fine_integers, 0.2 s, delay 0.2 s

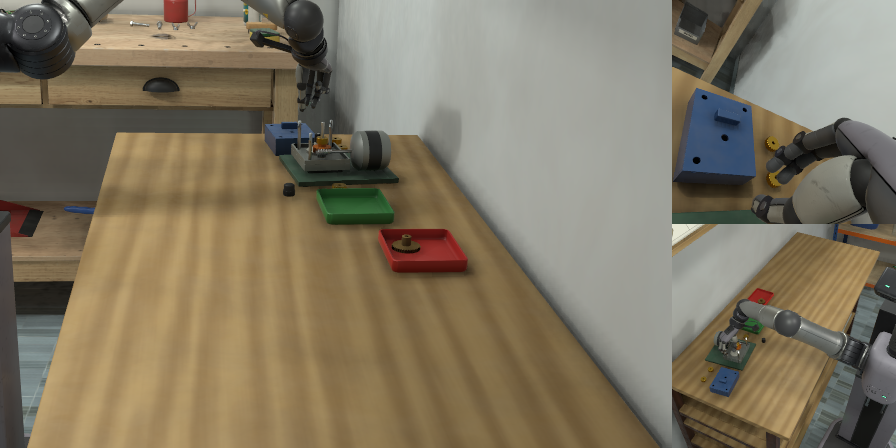R 231 -608 112, 8 10 -99, 91 -40 4, 20, tips 12 23 105, 20 55 106, 5 56 105, -8 33 56. Base. Camera -1633 -618 549, 94 -3 -34, -1 -100 4
23061,-60829,11222,-25919,-16933,-1963,1973,1250,2337,10456,1960,5548,10576,493,5593,10540,-821,3347,5562,0,0,0

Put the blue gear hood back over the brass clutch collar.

26583,-59207,10872,-24192,-20204,-589,1531,1257,2572,10399,1961,5306,10527,493,5402,10491,-821,3447,5562,-1,3,1
